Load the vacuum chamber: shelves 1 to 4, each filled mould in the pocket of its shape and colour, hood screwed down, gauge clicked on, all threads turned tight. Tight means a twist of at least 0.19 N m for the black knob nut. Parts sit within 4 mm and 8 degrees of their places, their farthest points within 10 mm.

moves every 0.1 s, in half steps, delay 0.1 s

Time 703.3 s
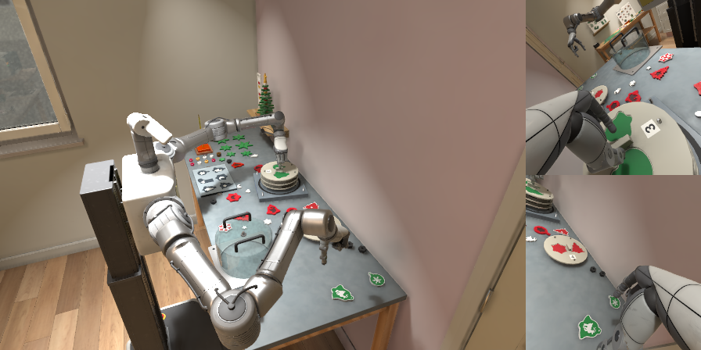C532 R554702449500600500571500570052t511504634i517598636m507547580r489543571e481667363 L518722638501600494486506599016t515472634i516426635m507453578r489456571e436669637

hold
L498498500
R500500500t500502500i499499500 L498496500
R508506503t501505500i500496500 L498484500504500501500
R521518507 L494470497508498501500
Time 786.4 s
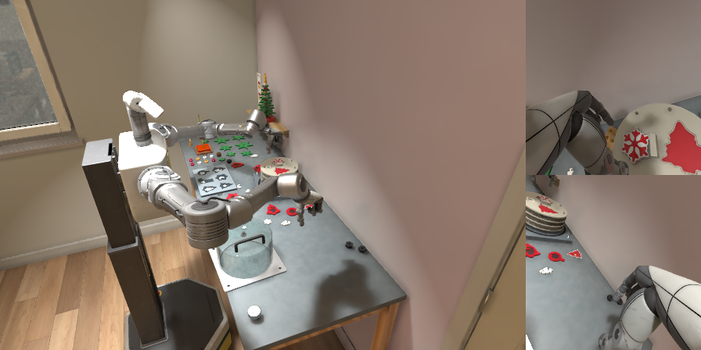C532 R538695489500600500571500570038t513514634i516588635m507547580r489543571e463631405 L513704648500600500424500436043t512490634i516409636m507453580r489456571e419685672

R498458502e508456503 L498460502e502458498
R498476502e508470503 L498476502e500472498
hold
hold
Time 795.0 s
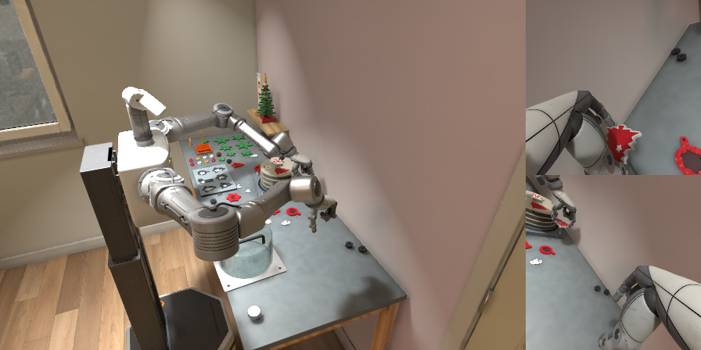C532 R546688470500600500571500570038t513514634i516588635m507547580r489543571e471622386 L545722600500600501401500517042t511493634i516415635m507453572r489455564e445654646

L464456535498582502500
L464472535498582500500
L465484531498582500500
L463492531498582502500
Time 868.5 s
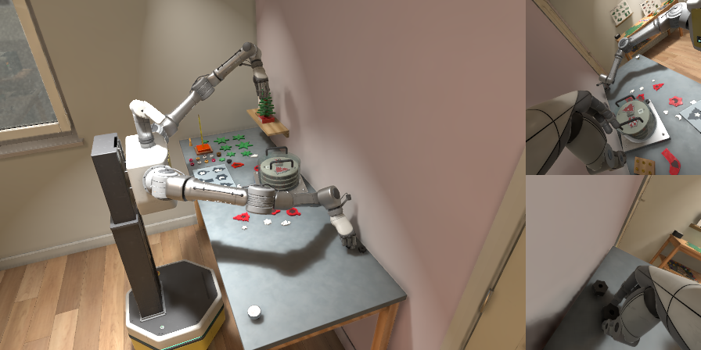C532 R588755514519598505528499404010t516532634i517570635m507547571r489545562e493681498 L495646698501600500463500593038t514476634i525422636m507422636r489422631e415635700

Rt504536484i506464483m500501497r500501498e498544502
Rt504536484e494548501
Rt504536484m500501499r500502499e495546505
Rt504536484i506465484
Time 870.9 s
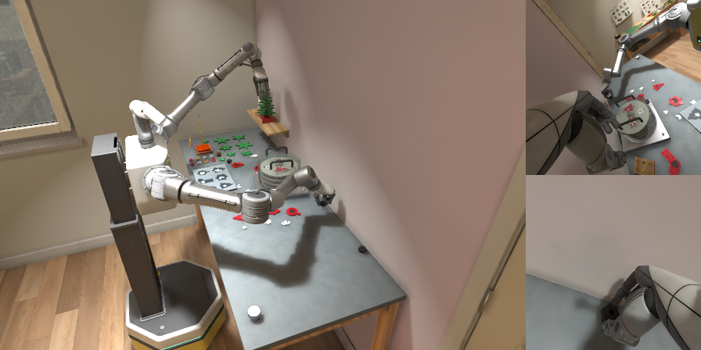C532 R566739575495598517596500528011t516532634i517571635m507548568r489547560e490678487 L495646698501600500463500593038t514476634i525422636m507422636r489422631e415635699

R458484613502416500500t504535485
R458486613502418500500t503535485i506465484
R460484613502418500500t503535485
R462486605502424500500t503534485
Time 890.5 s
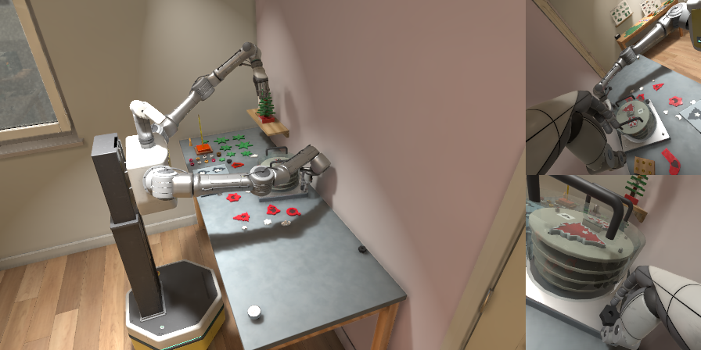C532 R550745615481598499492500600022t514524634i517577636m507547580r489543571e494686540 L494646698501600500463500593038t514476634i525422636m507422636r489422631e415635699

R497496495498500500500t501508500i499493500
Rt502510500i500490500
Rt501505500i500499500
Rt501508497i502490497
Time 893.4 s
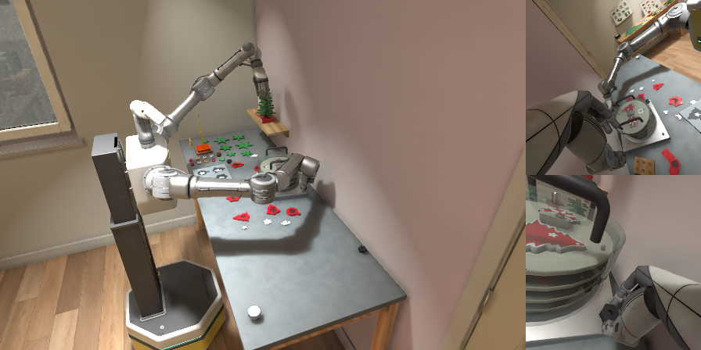C532 R550745614482598507537500593013t515532634i517573635m507548568r489547560e496682519 L495646698501600500463500593038t514476634i525422636m507422636r489422631e415635699

Rt506541480
Rt506542480
Rt506540482i508457479
R496496497500506500500t502520494i503478493
R494496499500508500500t500499500i500499500
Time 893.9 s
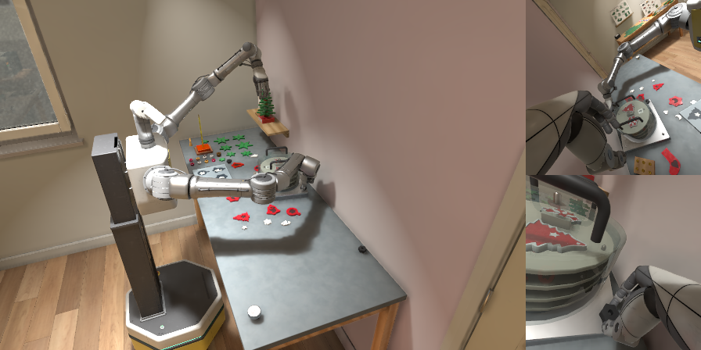C532 R550745614482598507536500593013t515531634i517573635m507548568r489547560e496682519 L495646698501600500463500593038t514476634i525422636m507422636r489422631e415635699

R494496499500508500500i500501500
hold
Rt500501500i500500499
Rt500500499i500500499
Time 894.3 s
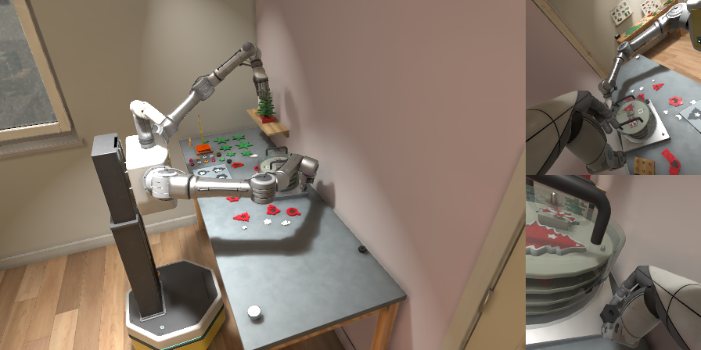C532 R549745614482598507539500592017t515529634i517575636m507548568r489547560e496681518 L494646698501600500463500593038t514476634i525422636m507422636r489422631e415635699

Rt499496500i500504500m500500501r500499501
Rt499490499i500509500m500499506r500498505
Ri499507500m500498508r500497507
Rt499496500i499503500m500499508r500497507
Ri500498500m499500506r500499506
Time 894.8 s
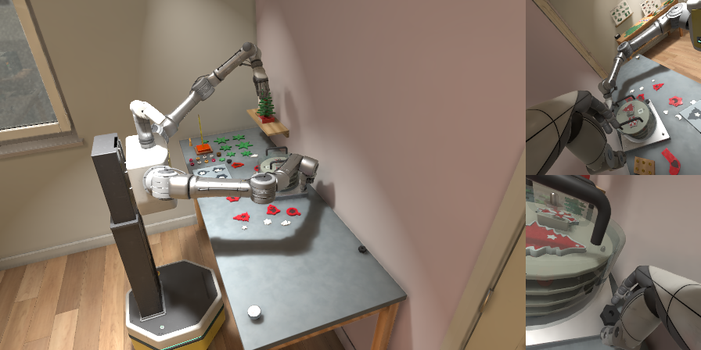C532 R549745614482598507539500592028t514520633i517583635m507547573r489545565e496681518 L494646698501600500463500593038t514476634i525422636m507422636r489422631e415635699

hold
R498500498i500498500m500500502
Rt500501500m500500501r500500501
hold
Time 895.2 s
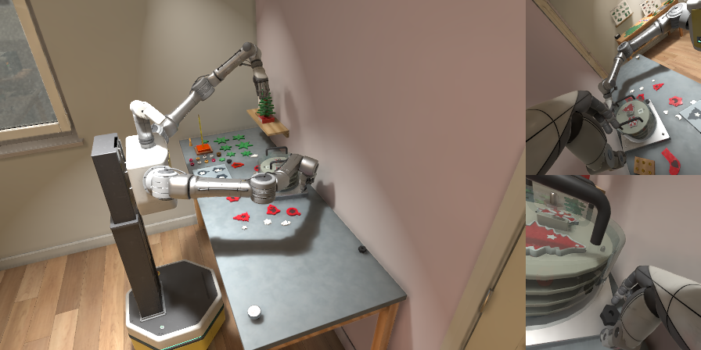C532 R549745614482598507539500592028t514520634i517581635m506547579r489544570e496681518 L494646698501600500463500593038t514476634i525422636m507422636r489422631e415635699

hold
hold
hold
R498498500
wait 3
R498484498
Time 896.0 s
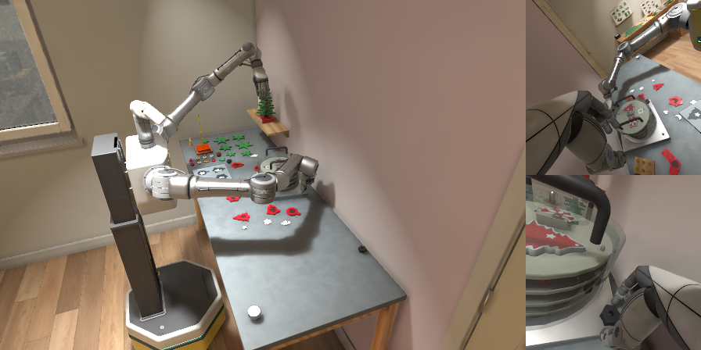C532 R550745614482598507539500592027t514521634i516581635m507547580r489543571e496682518 L495646698501600500463500593038t514476634i525422636m507422636r489422631e415635699

R496466497
R492434497500496498500
R486408498501490496500
R482382497499484494500e500440502
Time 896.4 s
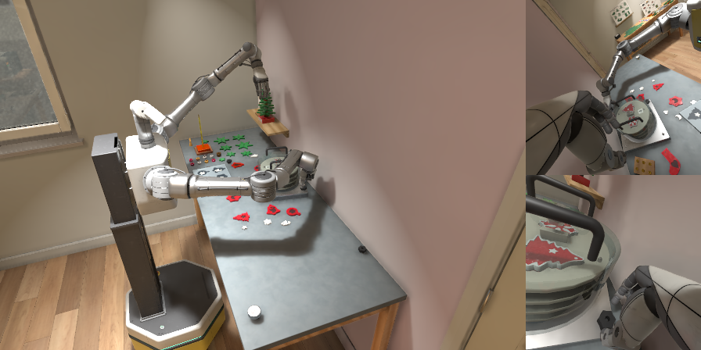C532 R549737614483598507538500593027t514521634i516581635m507547580r489543571e496679517 L495646698501600500463500593038t514476634i525422636m507422636r489422631e415635699

R478374497499480494500e499436506
R472366496497472493500e495440509
R462370494497466491500e496448512
R447394492498450488500e495460509
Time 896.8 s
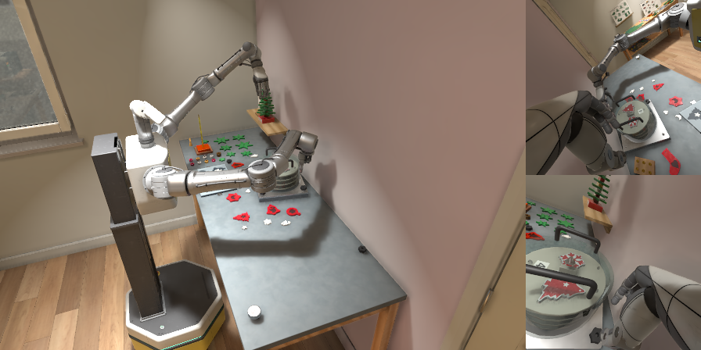C532 R543708613488599503519499598027t514521634i516581635m507547580r489543571e495663515 L494646698501600500463500593038t514476634i525422636m507422636r489422631e415635699

R435420490498436484500e497468510
R425454488501428480500
R421482490503424480500
R421498486505424481500
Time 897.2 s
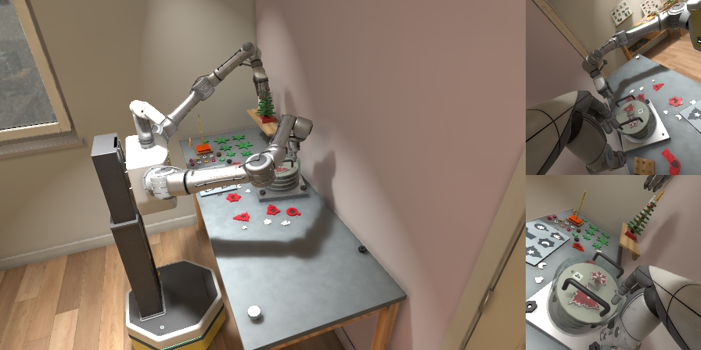C532 R532697612500600501479499598027t514521634i516581635m507547580r489543571e494659514 L494646698501600500463500593038t514476634i525422636m507422636r489422631e415635699

R421502486509424481500
R424502484513424484500e505522497
R424504484514422486500e503526496
R424514484516422486500e503532496
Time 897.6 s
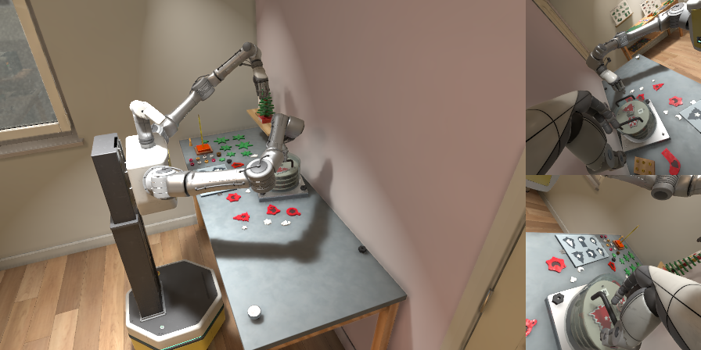C532 R517698610512599511432500573027t514521634i516581635m507547580r489543571e495662511 L495646698501600500463500593038t514476634i525422636m507422636r489422631e415635699

R424532484518424489500e504542499
R429556485517426493500
R435578486517432496500
R451604490512448498500
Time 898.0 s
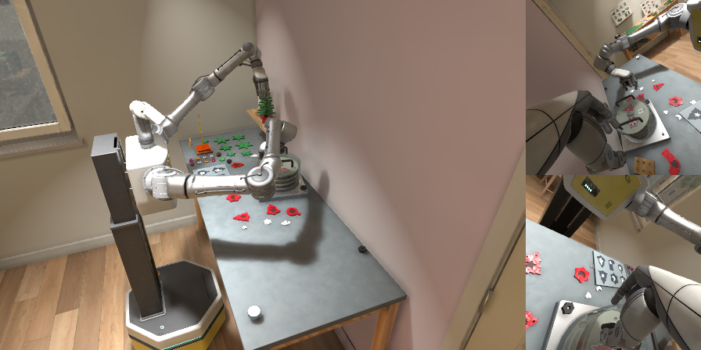C532 R502705608510595529404501529027t514521634i516581635m507547580r489543571e495670509 L494646698501600500463500593038t514476634i525422636m507422636r489422631e415635699

R469620493508468499500e499580506
R479620495506478501500e496572501
R483606493504484501500e494564501
R486576496504488501500e495546505
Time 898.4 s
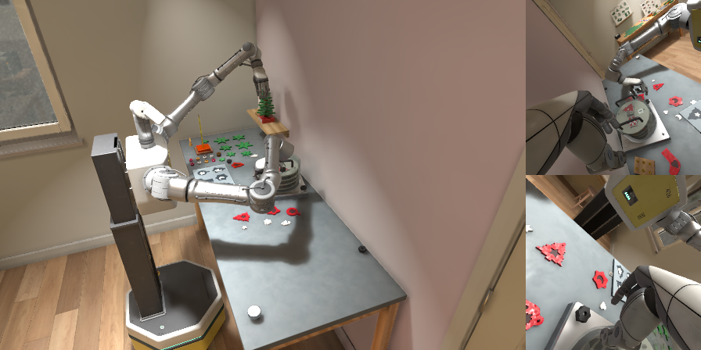C532 R496729607503593536400500506027t514521634i516581635m507547580r489543571e495685508 L495646698501600500463500593038t514476634i525422636m507422636r489422631e415635699

R490548497
R496528497500498500500
R496524497
R498524498
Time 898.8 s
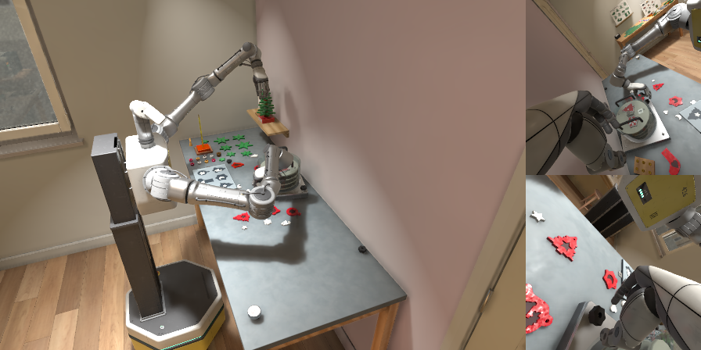C532 R495739607501593537400500502027t514521634i516581635m507547580r489543571e494692508 L494646698501600500463500593038t514476634i525422636m507422636r489422631e415635699

R498528498
R498526498
R498522500
hold
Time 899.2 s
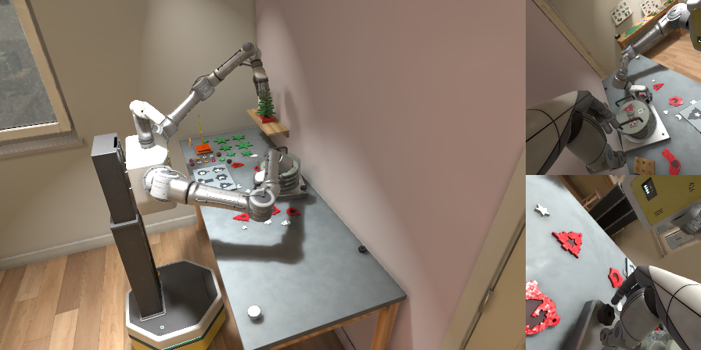C532 R495744606501593537400500502027t514521634i516581635m507547580r489543571e493695509 L495646698501600500463500593038t514476634i525422636m507422636r489422631e415635699

R498504500
hold
R498498498
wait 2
Rt500502500i500497500
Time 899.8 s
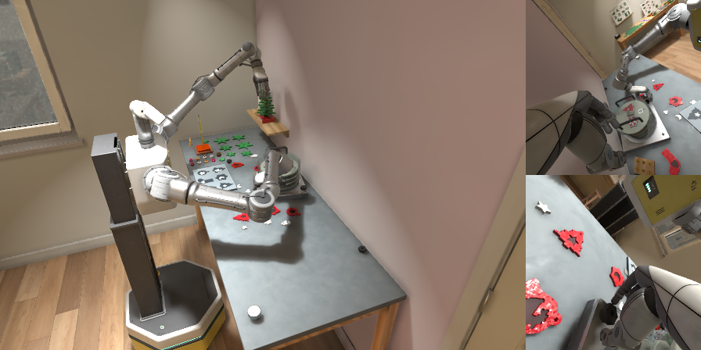C532 R495745607501593537400500502027t514521634i516581635m507547580r489543571e493696509 L494646698501600500463500593038t514476634i525422636m507422636r489422631e415635699

R499496496502500498500t501506500i500494500
Rt502509500i500491500
Rt502510500i500489500
R498500500t501509500i500490500
Rt500507498i501490497m500500499r500500499
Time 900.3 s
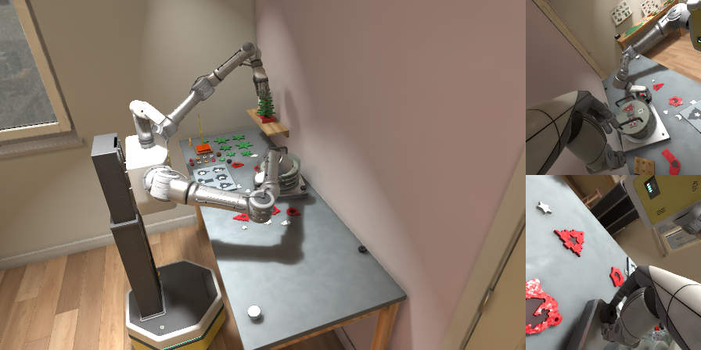C532 R495745606501592538400501502015t515529634i516573636m507547580r489543571e493696508 L494646698501600500463500593038t514476634i525422636m507422636r489422631e415635699

R500500500500508500500t502521493i504476491m500500497r500500497
R498500500500516500500t504536484i507463482m500500496
R498500498500520500500t504539481i507460479r500500497
R498500498500520500500t505542480i507458478m500500497r500500497
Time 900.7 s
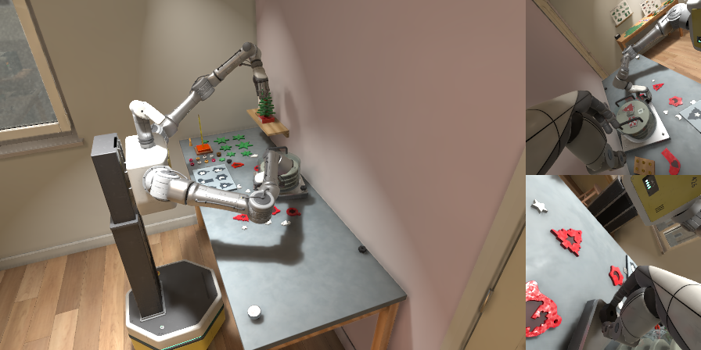C532 R495745607503593538400500507012t515531634i517571635m507547577r489543569e493697507 L494646698501600500463500593038t514476634i525422636m507422636r489422631e415635699

R498498498500520500500t505542480i507459479m500500497r500500497
R498498498500522500500t505541480m500500497r500500497
R498500498502522500500t505542480m500500497r500501497e497498481
R498500498502522500500t505541480m500500497r500501497
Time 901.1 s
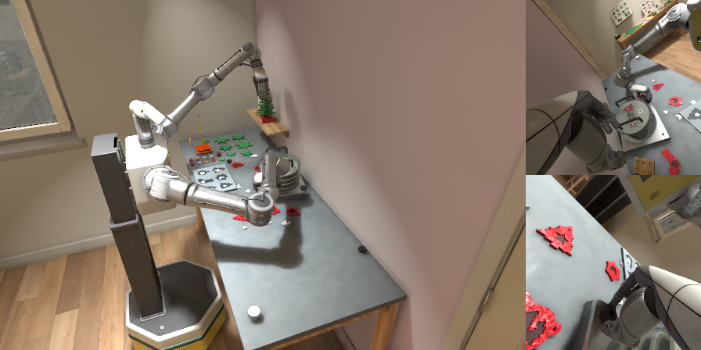C532 R495745607508593537402500521011t515531633i518571635m507547573r489543565e492697503 L494646698501600500463500593038t514476634i525422636m507422636r489422631e415635699

R498500498500522500500t505541480m500500497r500501497
R498500498500520500500t505541480m500501497r500501498
R498500498500514500500t505542480
Rt505542480r500502499
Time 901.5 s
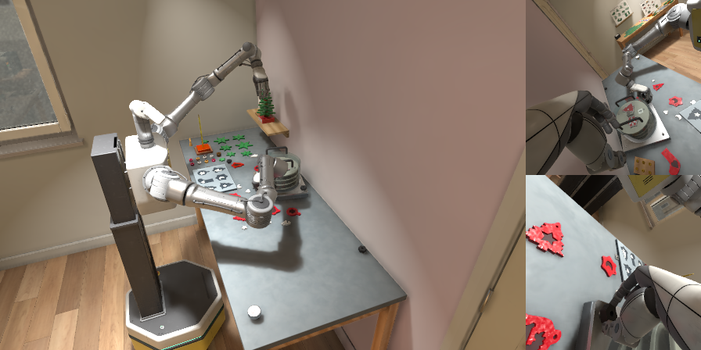C532 R495745607513593535406500535012t515531633i518571635m507547569r489545561e492696499 L494646698501600500463500593038t514476634i525422636m507422636r489422631e415635699

Rt505542480m500501499
Rt506542480
Rt504533487i504467486
R498498498t501512497i501488497
Rt500499500i500501500m500499501
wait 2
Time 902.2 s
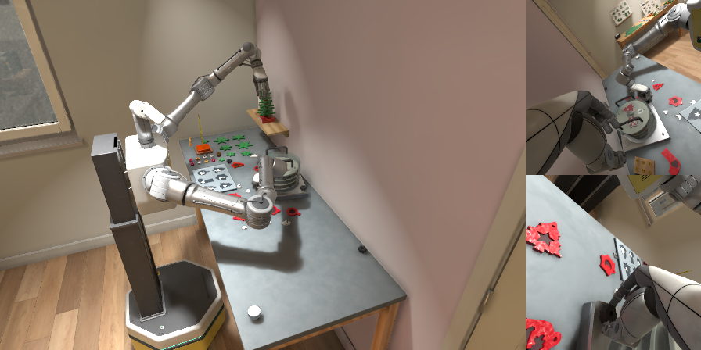C532 R495745607514593535407500536015t515529634i518573635m507548568r489547560e492696499 L494646698501600500463500593038t514476634i525422636m507422636r489422631e415635699

Rt500500499i500500499
Rt500498500i500502500
Rt499492500i499507500m500500503r500498503
Rt498490500i498510500m500500506r500499505
Rt499494500i498507500m500499508r500499506
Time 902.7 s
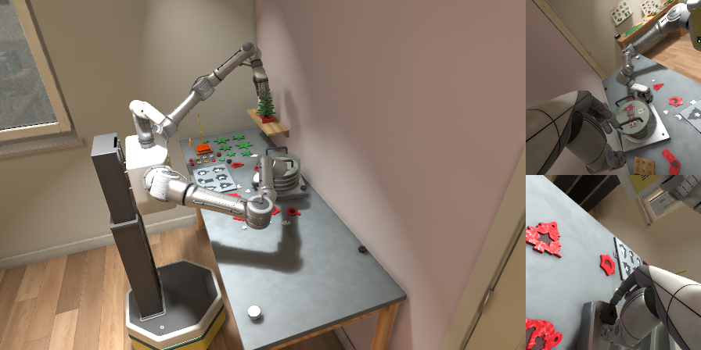C532 R495745606514593535407500537023t514524634i518578635m507548570r489546562e491696499 L495646698501600500463500593038t514476634i525422636m507422636r489422631e415635699

Rt500499500i499502500m500500507r500499506
Ri500498500m500500505r500499505
Rm500500503r500499504
R498500498
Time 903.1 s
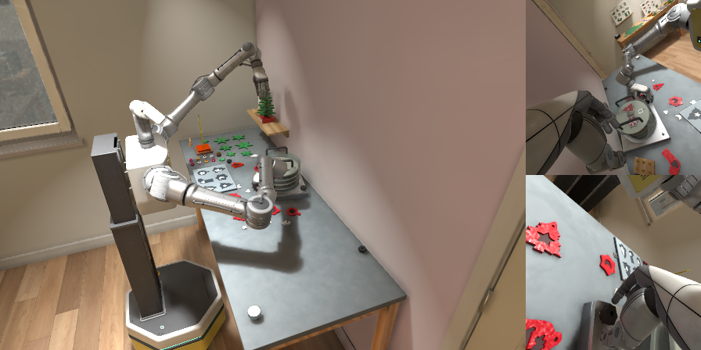C532 R495745606514593535407500537027t514521634i516581635m507547579r489544570e491696499 L494646698501600500463500593038t514476634i525422636m507422636r489422631e415635699

Rm500500501
hold
hold
R498482500
R498462500
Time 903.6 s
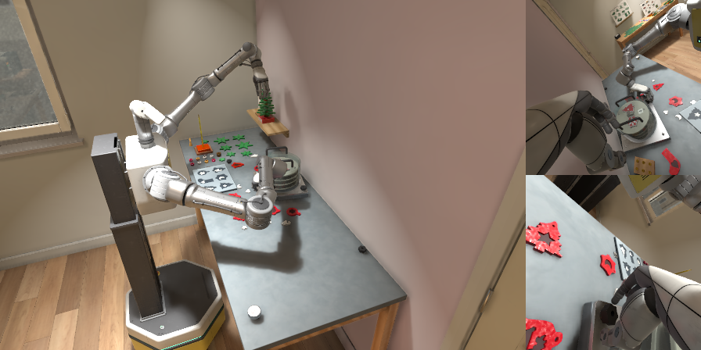C532 R495744606514593535407500537027t514521634i516581635m507547580r489544571e492696498 L495646698501600500463500593038t514476634i525422636m507422636r489422631e415635699

R498428498
R498400498
R498382498e509438505
R498388498e509434509
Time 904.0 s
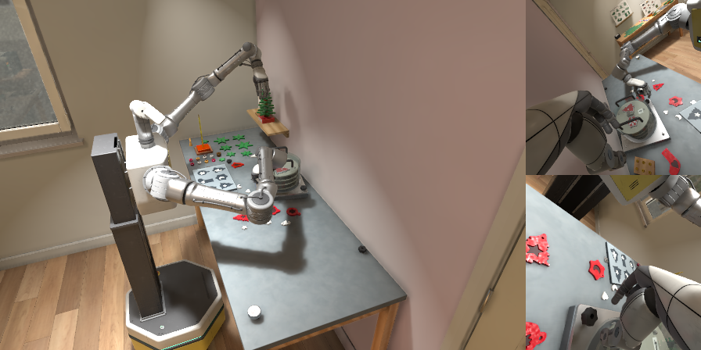C532 R495729606514593535407500537027t514521634i516581635m507547580r489544571e493690498 L495646698501600500463500593038t514476634i525422636m507422636r489422631e415635699

R498414500
R500444500
R498472498
R498490498
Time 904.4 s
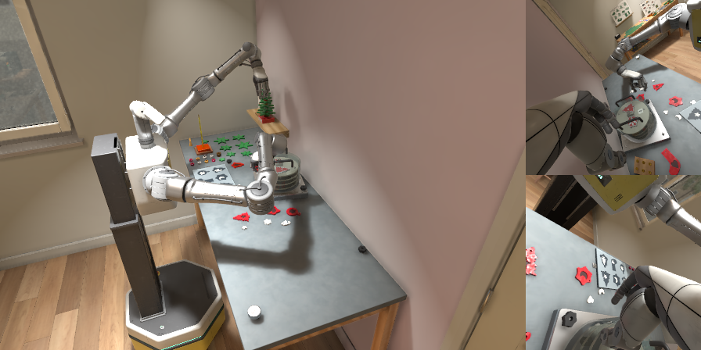C532 R495714606514593535407500537027t514521634i516581635m507547580r489544571e494679499 L494646698501600500463500593038t514476634i525422636m507422636r489422631e415635699

hold
hold
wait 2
R498494498e501500504 L496494497e509496495
R498482498e501486504 L496482497e509482495
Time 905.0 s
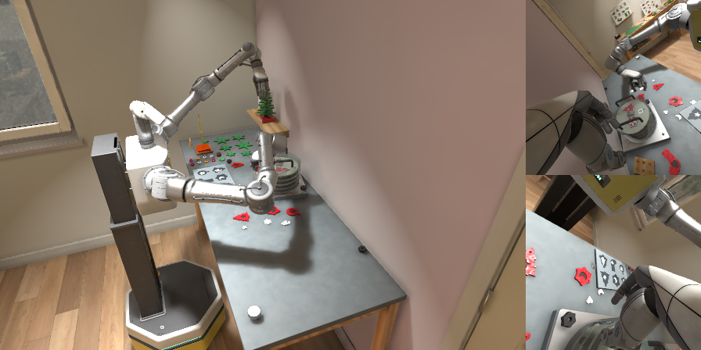C532 R495713606514593535407500537027t514521634i516581635m507547580r489544571e494679499 L494646698501600500463500593038t514476634i525422636m507422636r489422631e415635699

R498464498e501468504 L496464497e509466493
R498450498e501458504 L497450495e512454488
R498444498e501454504 L497442495e515448484
R498446498e501454504 L497446495e514450486
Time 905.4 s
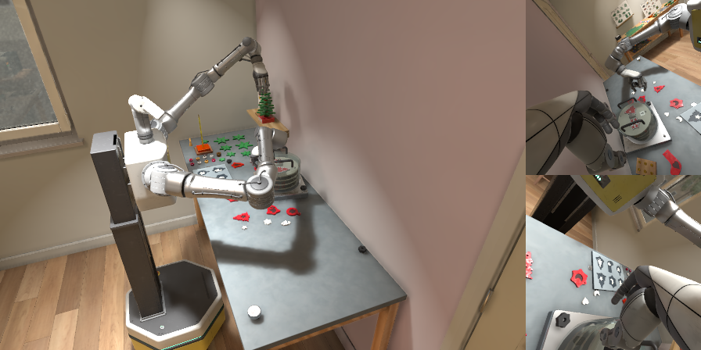C532 R495704606514593535407500537027t514521634i516581635m507547580r489544571e494670499 L494637698501600500463501593038t514476634i525422636m507422636r489422631e415626698

R498454500e501458504 L496456497e509456491
R498470500e501468504 L496472497e504468503
Re500484502 Le504484503
hold
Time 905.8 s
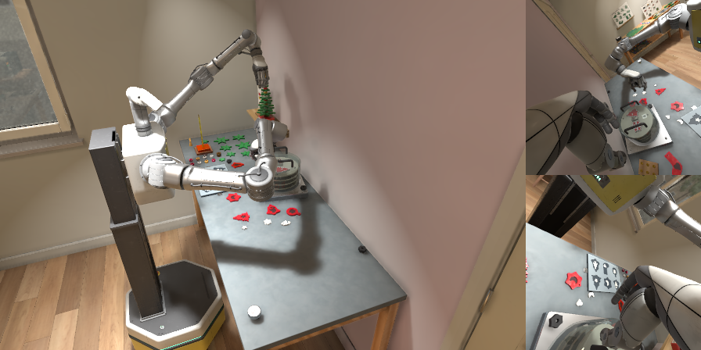C532 R495698606514593535407500537027t514521634i516581635m507547580r489544571e494663499 L494630698501600500463500593038t514476634i525422636m507422636r489422631e415619699

R498500498
hold
hold
L496496497 B499502500
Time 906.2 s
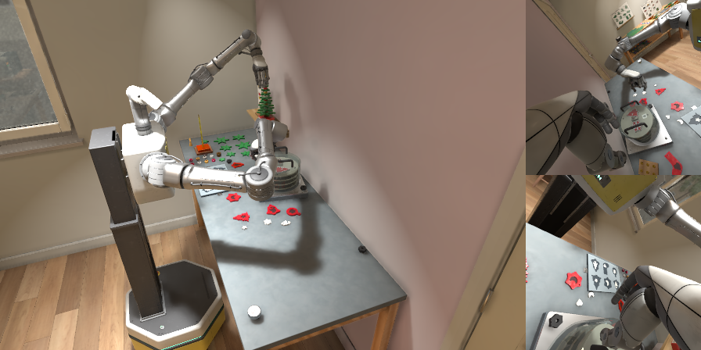C532 R495698606514593535407500537027t514521634i516581635m507547580r489544571e494663499 L495631698501600500463500593038t514476634i525422636m507422636r489422631e415619699

B496510500
B492522500
B487536500
L486500510 B483547500
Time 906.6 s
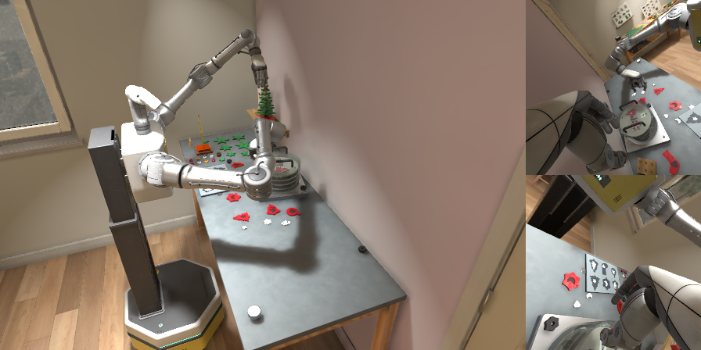C532 R490698612513592536407499537027t514521634i516581635m507547580r489544571e488663506 L490630703500600501463500593038t514476634i525422636m507422636r489422631e409619706

B480555500
B478560500
B478562500
B479559499
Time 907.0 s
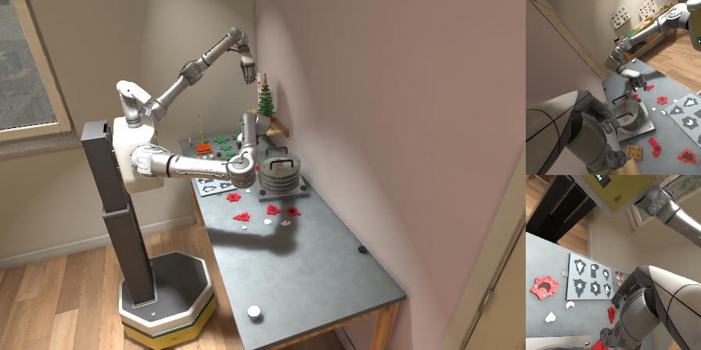C532 R473698632514593535407500537027t514521634i516581635m507547580r489544571e472663525 L473631724501600500463501593038t514476634i525422636m507422636r489422631e393619725

B480554499
B483545500
B487535501
B493521500
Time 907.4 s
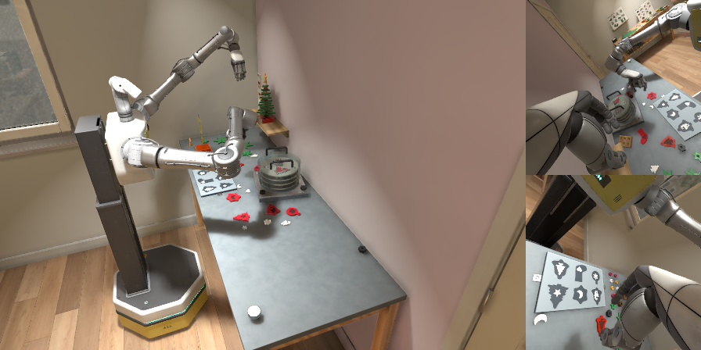C532 R461698647514593535407500537027t514521634i516581635m507547580r489544571e461663538 L460631739501600500463501593038t514476634i525422636m507422636r489422631e383619738

hold
hold
hold
hold
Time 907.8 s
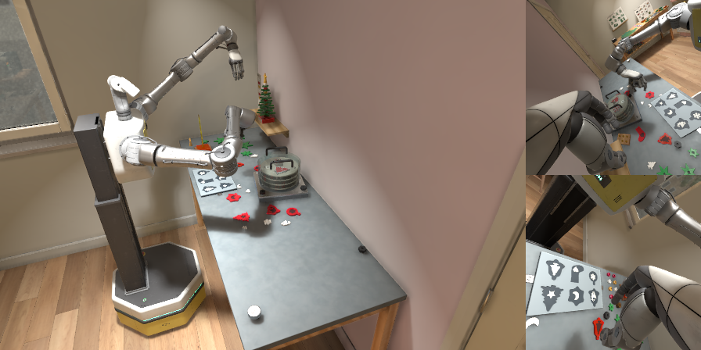C532 R460698648514593535407500537027t514521634i516581635m507547580r489544571e458663542 L460631740501600500463500593038t514476634i525422636m507422636r489422631e380619742

hold
hold
hold
hold
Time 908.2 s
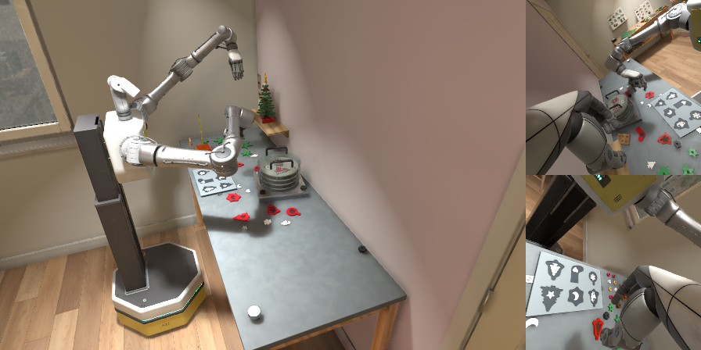C532 R459698650514593535407500537027t514521634i516581635m507547580r489544571e458663542 L458631742501600500463501593038t514476634i525422636m507422636r489422631e379619742

hold
hold
R495506509500504500500t500498500i500501500
R488516523500510500500
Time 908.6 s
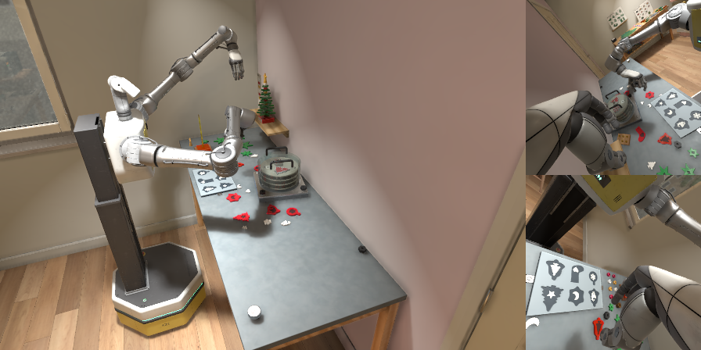C532 R459698649514593535407500537027t514521634i516581635m507547580r489544571e458663542 L459631741501600500463500593038t514476634i525422636m507422636r489422631e379619742

R483534544500520500500
R478548563500528500500
R471562585500536500500
R467570596502542498500
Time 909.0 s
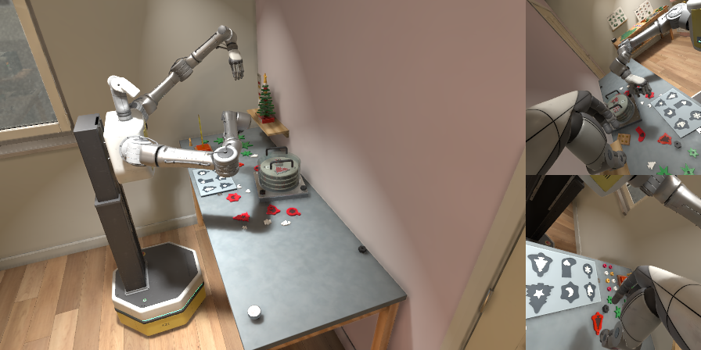C532 R455708662520593531416500554029t513519634i516582635m507547580r489544571e459668550 L459631741501600500463500593038t514476634i525422636m507422636r489422631e379619742

R464574600502544498500
R463574599502544498500
R464576602502544498500
R464576602502544498500
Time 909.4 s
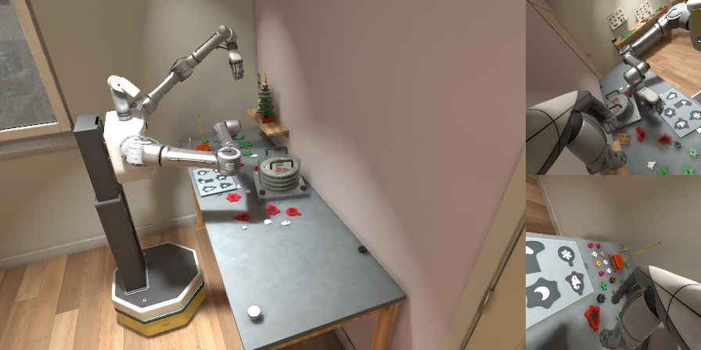C532 R449723682528593523436501577029t513519634i516582635m507547580r489544571e459678566 L459631741501600500463500593038t514476634i525422636m507422636r489422631e379619742

R464576600502544498500
R464574600504544499500
R470568592505540497500
R474558579503534496500
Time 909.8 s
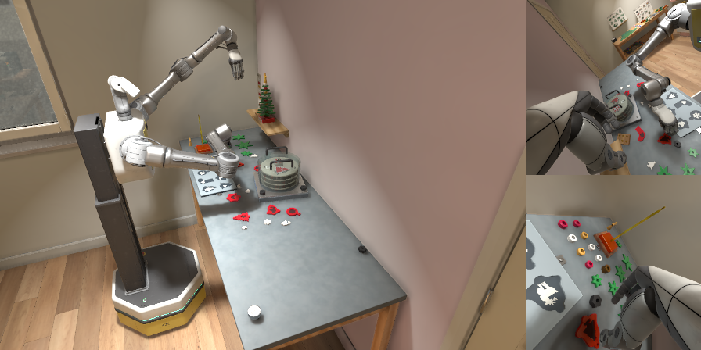C532 R443739702534593514461500592029t513519634i516582635m507547580r489544571e451694587 L459631741501600500463500593038t514476634i525422636m507422636r489422631e379619742

R479542556503526496500
R487526534502516498500
R494512513502508498500
hold
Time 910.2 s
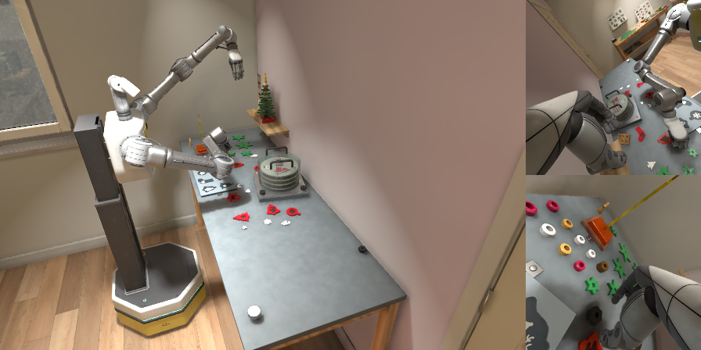C532 R441745711536593510473500596029t513519634i516582635m507547580r489544571e446701595 L459631741501600500463500593038t514476634i525422636m507422636r489422631e379619742

hold
hold
R500508498
R500520500
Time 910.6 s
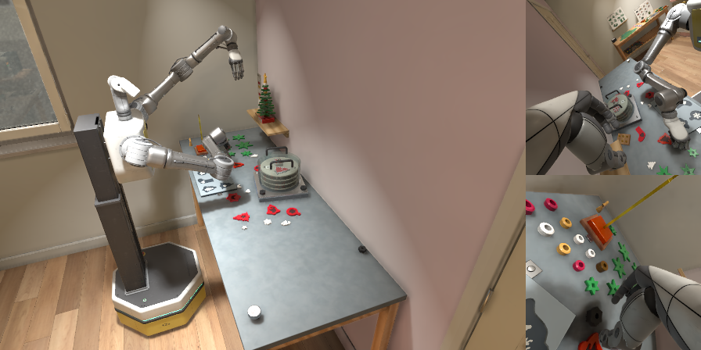C532 R441745711536593510474500596029t513519634i516582635m507547580r489544571e445702596 L459631741501600500463500593038t514476634i525422636m507422636r489422631e379619742

R500532500
R500538498t500501500i500499500
R500536498t501505501i500496501
R500526498t501508501i500493501
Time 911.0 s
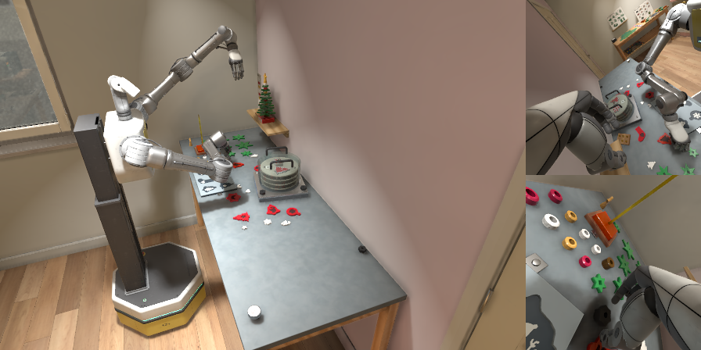C532 R441753711536593510474500596027t514520634i517581635m507547580r489544571e443706596 L459631741501600500463500593038t514476634i525422636m507422636r489422631e379619742

R498514498t502510500i500490500
Rt502511500i500489500
Rt501504500i500494500
Rt500499500i500498500
